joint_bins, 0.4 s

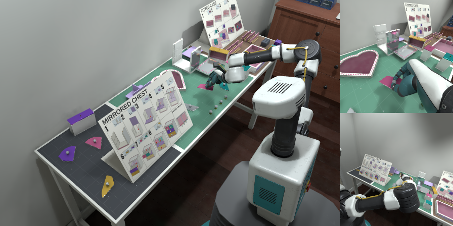R joints -6 124 108 -116 38 -54, 541 -413 71, 48 26 -84, 47 -88 0, 2, tips 15 35 124, 16 57 125, 7 45 62, -10 43 56, -22 42 51. Torso joints 195. Base. Camera 32 658 997, 41 -59 -70, -80 -59 3

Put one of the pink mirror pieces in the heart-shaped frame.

128 127 127 128 128 127 0 128 128 128 128 128 128 128 128 128 128 128 128 128 128 128 128 126 92 145
